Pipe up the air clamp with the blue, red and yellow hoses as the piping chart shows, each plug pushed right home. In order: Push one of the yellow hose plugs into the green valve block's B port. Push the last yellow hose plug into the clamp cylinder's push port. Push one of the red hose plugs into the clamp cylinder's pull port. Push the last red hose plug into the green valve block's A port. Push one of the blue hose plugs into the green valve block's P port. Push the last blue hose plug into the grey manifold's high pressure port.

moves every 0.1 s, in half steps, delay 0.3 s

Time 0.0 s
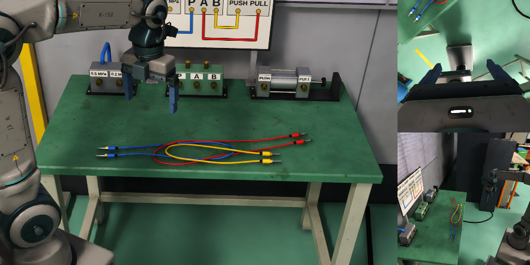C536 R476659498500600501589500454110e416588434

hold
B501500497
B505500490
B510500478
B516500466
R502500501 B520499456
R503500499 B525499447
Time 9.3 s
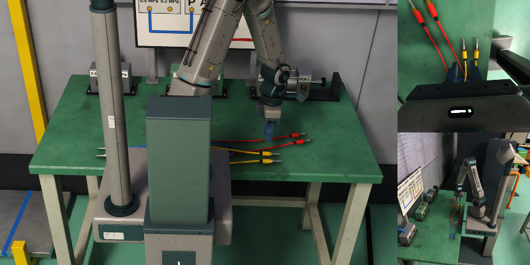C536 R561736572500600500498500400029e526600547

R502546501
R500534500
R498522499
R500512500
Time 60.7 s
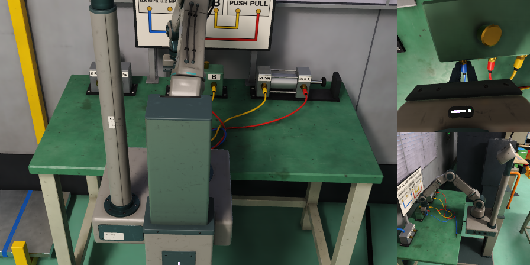C536 R487740653501600497600499497014e501625589

R498502506
R497502501
R499502497
R499502497502500501500
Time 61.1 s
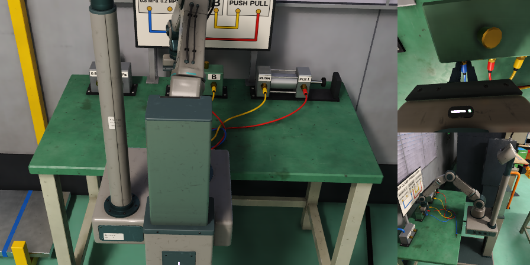C536 R487740653501600497600499497014e501625589

hold
hold
R498500499500500500515
hold
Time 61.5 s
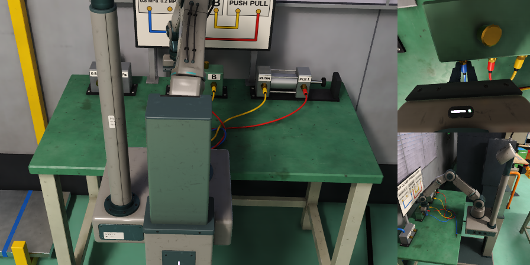C536 R487740653500600498600500497014e501624588

R499502502
hold
R502500501
hold
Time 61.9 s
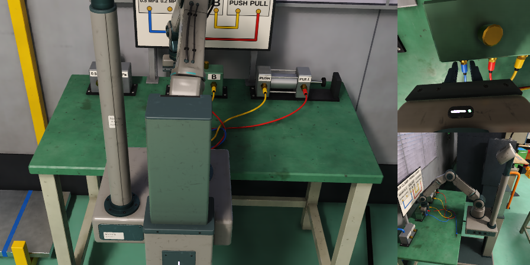C536 R486740653500600498600500497029e501624588

hold
hold
hold
hold
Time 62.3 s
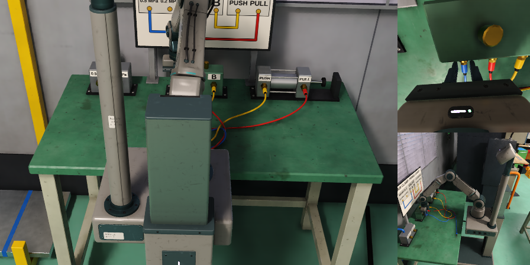C536 R486740653500600498600500497029e501624588

hold
hold
hold
hold
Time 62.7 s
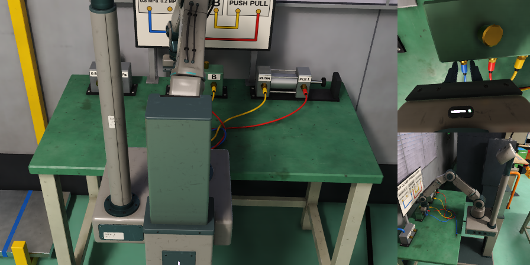C536 R487740653500600498600500497029e501624588

hold
hold
hold
hold
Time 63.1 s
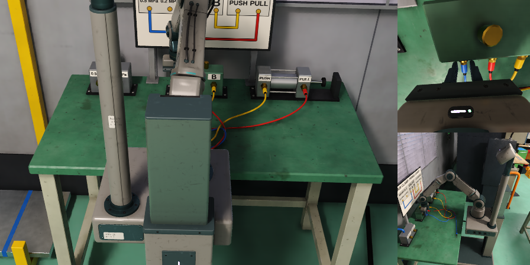C536 R487740653500600498600500497029e501624588

hold
R500480496500498500500
R496458488500494500500
R487438472502482501500
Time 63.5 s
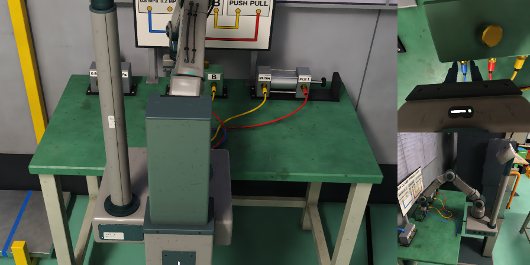C536 R487740653500600498600500497029e501624588

R478430456500468500500
R470426438500456500500
R461432421500448500500
R453454404499444502500
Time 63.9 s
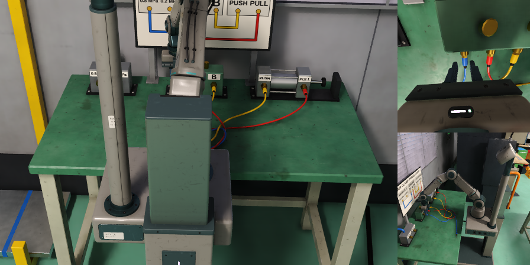C536 R485731649500600499600500506029e501616581

R449478389497442501500e497452433
R445496384498440499500e493460438
R444502381500442500500
R442506380499442502500
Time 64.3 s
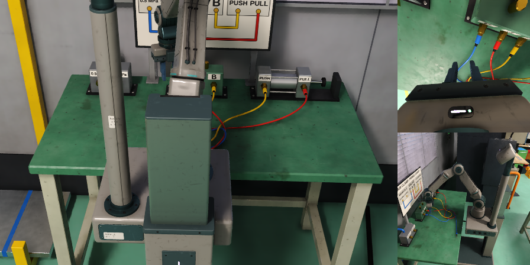C536 R477719634500600500593500538029e500606569

R444508381499442502500
R444508381498442499500
R444508381498442499500
R444516386499442502500
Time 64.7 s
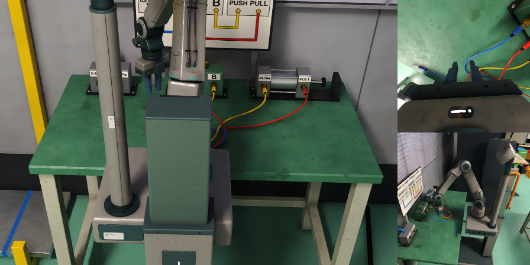C536 R465719610500600500568499573029e497598556

R450528394499444502500
R457540409497448501500
R463546427497454501500
R472546443499464502500
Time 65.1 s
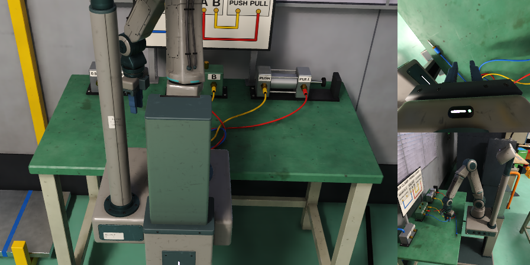C536 R453721585501600501532499595029e492594546

R479542458499472502500
R487532472500480500500
R493522485500486500500
R496510492
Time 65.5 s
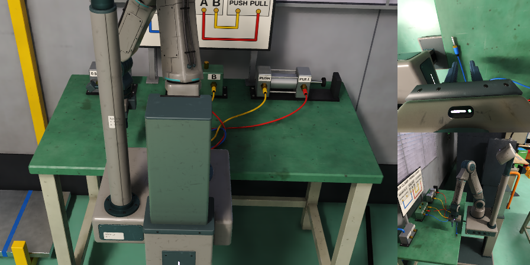C536 R444732567500600500496500600029e483596551

hold
R500500500
hold
hold
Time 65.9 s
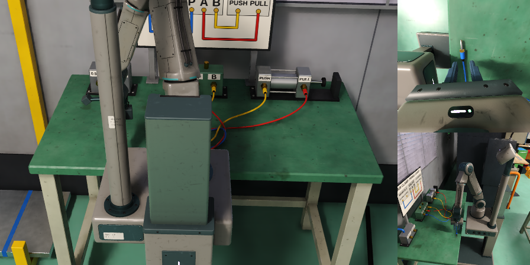C536 R443736564500600500487500599029e480598553

hold
hold
hold
hold
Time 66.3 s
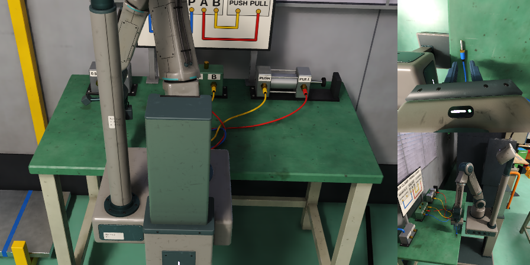C536 R443736564500600500488500599029e480598553

hold
hold
hold
hold
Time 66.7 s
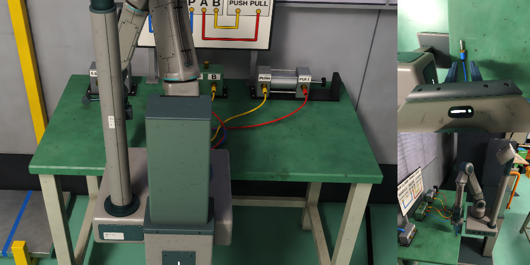C536 R443736564500600500488500599029e480598553

hold
R499518497
R495536496
R491550495
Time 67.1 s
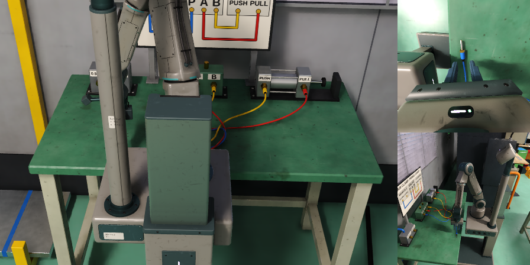C536 R443736564500600500488500599029e480598553

R493556495
R498552495
R499542497
R500530500500500500500
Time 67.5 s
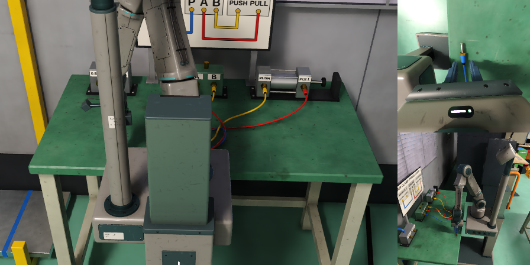C536 R442744563500600500488500599029e469603558

R500520500
hold
R502502501
R502500501
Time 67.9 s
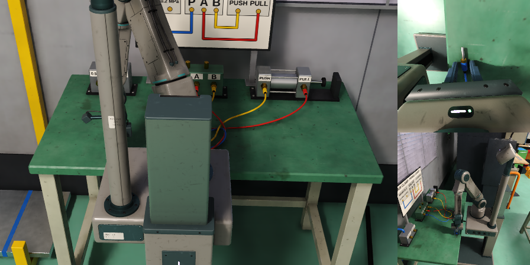C536 R441752563500600500487500599029e459607559

R500500500500500500472
hold
hold
hold
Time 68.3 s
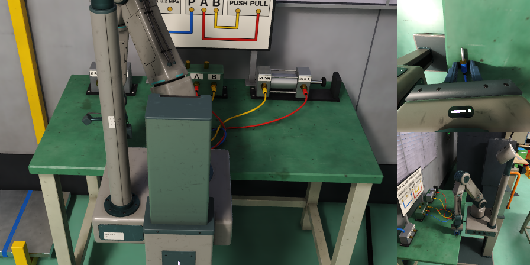C536 R441753563500600500487500599029e458608559

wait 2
R500484500500504500500
R500466500500512500500
R500444504500520500500
R499426508500528500500
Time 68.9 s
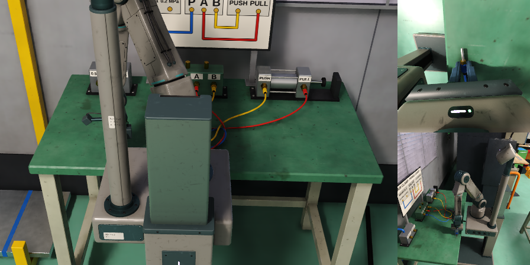C536 R441753563500600500487500599014e458608559

R496412522500536500500
R494408534500544500500
R489414552498552499500
R484426567498556499500
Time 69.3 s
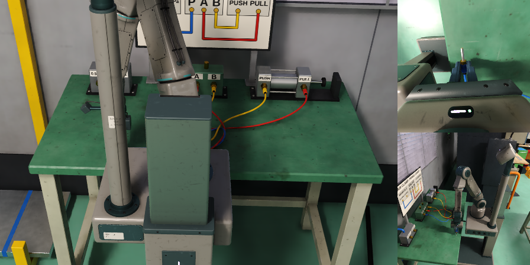C536 R441742564500600501501499600014e473601557

R480450589500558500500
R478472605500558500500
R475490612500558500500e492528563
R475498614501558498500
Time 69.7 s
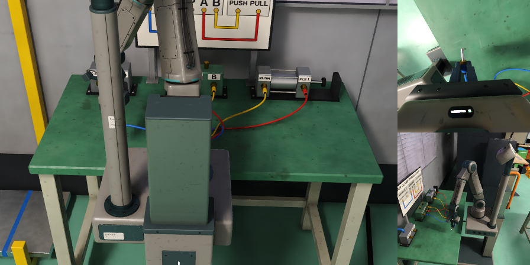C536 R439722576500600500541500591014e485595548

R477500615501556498500
R477500615502554501500
R477500613502554501500
R477500607502552501500
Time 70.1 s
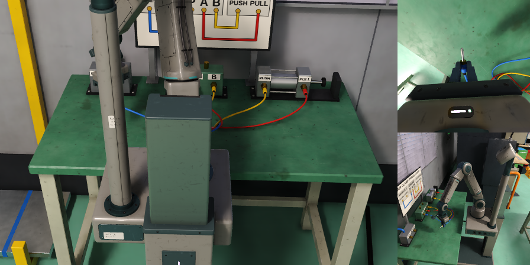C536 R434720600501600499575500566014e482602561

R477502596502548501500
R481506587502544501500
R485512575500538500500
R487516563500532500500
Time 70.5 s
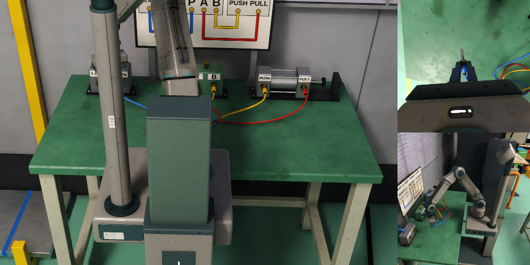C536 R430720620500600499593500537014e479608570

R488516549502526501500
R492512538502520501500
R495510526500514500500
R497508518500510500500
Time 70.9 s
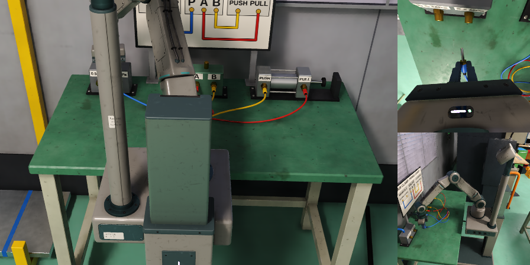C536 R427723637500600498600500510014e474617579

hold
R499500502
R500500500
hold
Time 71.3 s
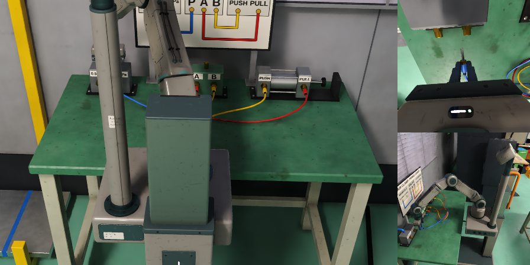C536 R426725643500600498600500498014e471621583

hold
hold
hold
hold
hold
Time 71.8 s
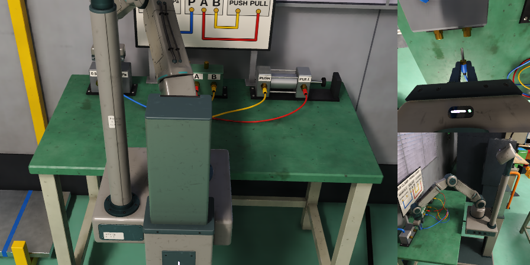C536 R426725643500600499600500498014e471622583

R485514501
R470528502
R452546503
R445554505
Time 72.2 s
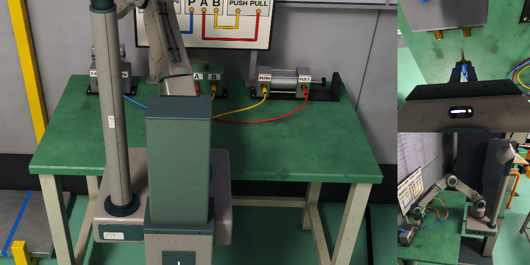C536 R426725643500600499600500498014e471622583

R447554506
R454544509
R470526512
R487512519
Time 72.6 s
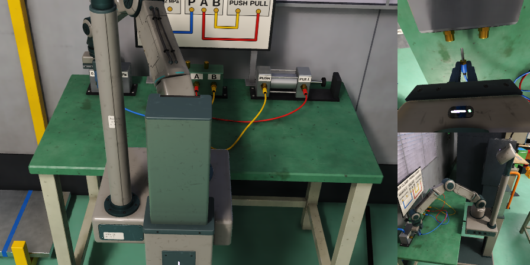C536 R416735644500600498600500498014e465629587

R499502521
R502500518
R499500515
hold
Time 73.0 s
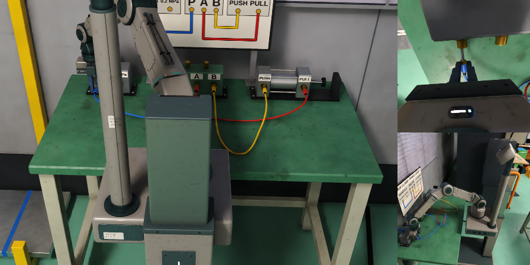C536 R410740647500600499600500498014e460636589

R498502499500500500500
hold
R500502500
R499502508
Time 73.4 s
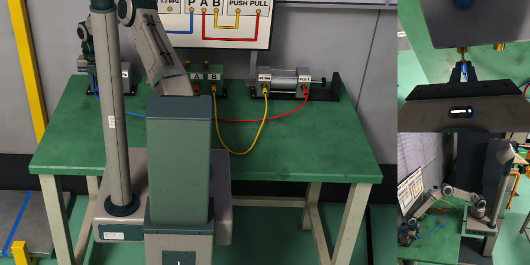C536 R411740649500600499600500497014e459638590

R500502517
R500502523
R498502527e503522514
R498502527e503522514
R498502533
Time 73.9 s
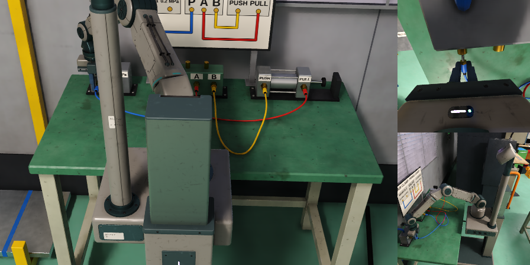C536 R411740651500600499600500497014e459640591

R498502533
R499504532
hold
hold
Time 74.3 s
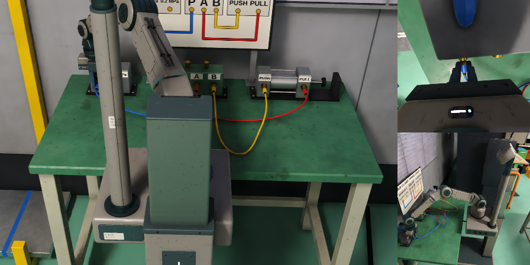C536 R411740654500600497600499497014e459643593

R499504519
R499504508
R499504502
R500502500
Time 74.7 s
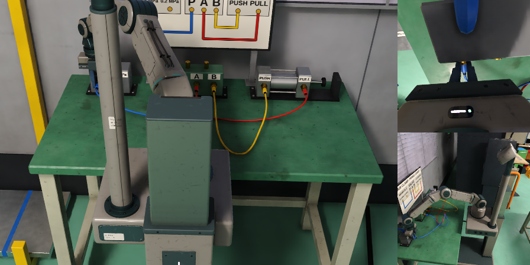C536 R411740654501600496600499497014e459645594

R498502499
R500502500
hold
hold
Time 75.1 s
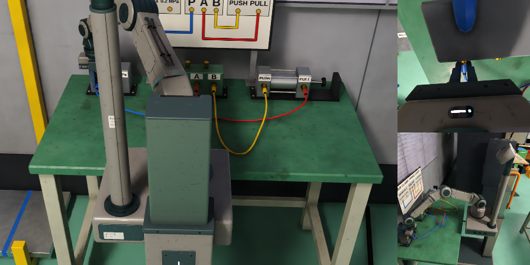C536 R411740654500600498600500498014e460643593

R500502500503500499515
R499500502
R499484497
R503464492500500500508
R510446474
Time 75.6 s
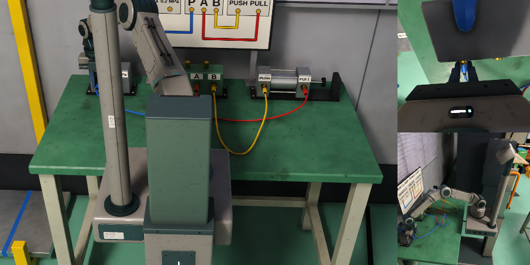C536 R411740654500600498600500497029e460642593

R515438454500500500511
R518430439
R519428432500500500510
R518430434
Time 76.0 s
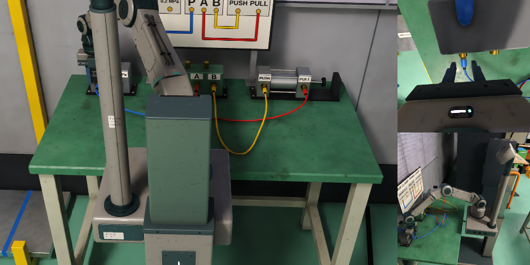C536 R411732651500600499600500498048e462633588

R517434436498500499506
R516442446
R512454455
R509468469
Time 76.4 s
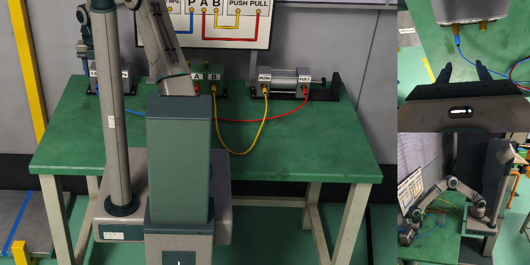C536 R415717637500600500600500498064e467617577

R508480479
R503490491
R501496496500500500506
hold
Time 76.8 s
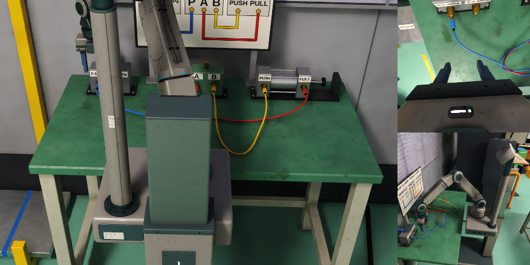C536 R417708629500600499600500498064e470610570

R500500500500500500497
hold
hold
hold
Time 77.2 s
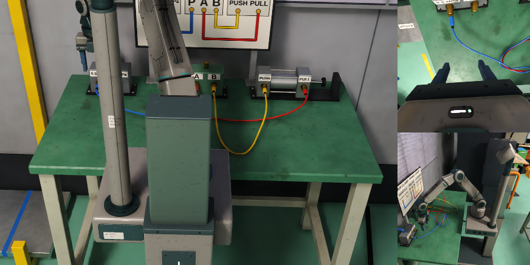C536 R418708628500600499600500498070e471610570

hold
hold
hold
hold
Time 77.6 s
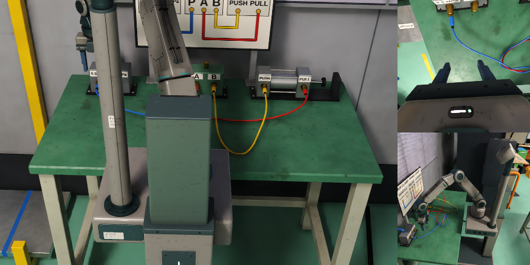C536 R418708628500600499600500498067e470610570

hold
hold
hold
hold
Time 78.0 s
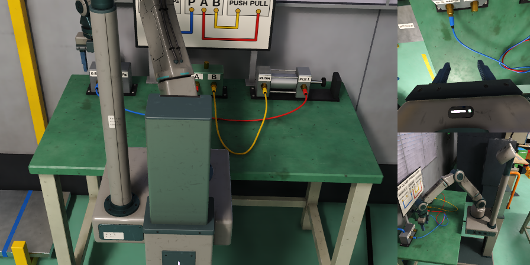C536 R418708628500600499600500498067e470610570

done
